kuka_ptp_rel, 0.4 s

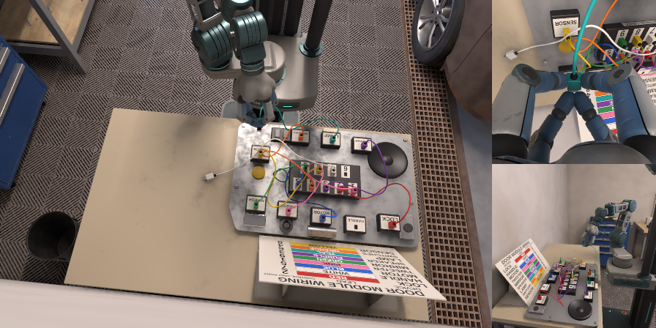R joints 79 -122 -27 131 14 50 -14, 356 0 229, 41 17 -89, 63 65 42, 12, tips 0 -22 156, 22 0 156, 0 10 150, -9 0 150. Torso joints 594. Base. Camera 830 6 1074, -38 -3 -93, -11 99 1

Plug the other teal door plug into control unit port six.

PTP_REL {A1 -6.65, A2 1.86, A3 2.98, A4 -3.08, A5 -2.58, A6 -0.49, A7 -13.61}
GRIP(0.0)
